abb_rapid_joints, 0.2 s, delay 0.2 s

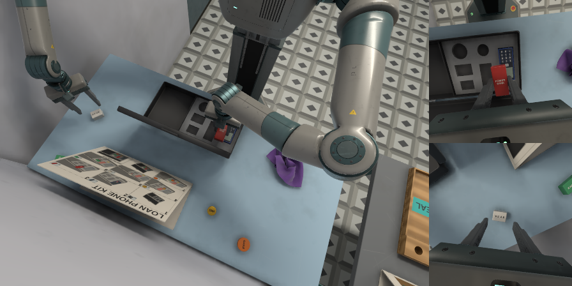R joints 89 70 -122 93 -92 57 -28, 521 -543 75, 0 1 -100, 79 -61 0, 72. L joints 83 14 -116 122 -111 71 -65, 396 18 90, 0 1 -100, -3 100 1, 39. Torso joints 823. Base. Camera 715 96 903, -30 -10 -95, -39 92 3
T_ROB_R: MoveAbsJ [89.4,69.5,-122.1,93.5,-92.4,57.1,-27.5], vmax, fine, tool0;
T_ROB_R: g_MoveTo 71.7;
T_ROB_L: MoveAbsJ [83.3,14.4,-116.4,122.3,-111.2,70.7,-65.1], vmax, fine, tool0;
T_ROB_L: g_MoveTo 39.1;
Set_torso [822.9];
Set_base [0.0,0.0,0.0];

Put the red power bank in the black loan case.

T_ROB_R: MoveAbsJ [89.5,69.5,-122.1,93.7,-92.5,57.2,-27.3], vmax, fine, tool0;
T_ROB_L: MoveAbsJ [80.4,7.6,-115.9,116.1,-111.8,70.6,-66.4], vmax, fine, tool0;
T_ROB_L: g_MoveTo 29.1;
